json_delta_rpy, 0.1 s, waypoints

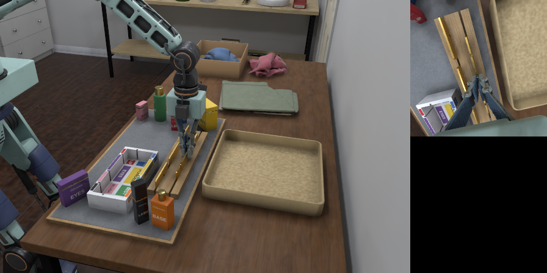R 648 5 837, 1 0 -100, 100 -5 1, 3. Camera 866 -873 1420, -16 85 -51, 98 20 2

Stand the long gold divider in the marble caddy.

{"arm": {"position": {"x": -7.8, "y": -11.8, "z": 40.0}, "rotation": {"roll": 0.0, "pitch": 0.0, "yaw": -11.6}, "grip": 0.00}}
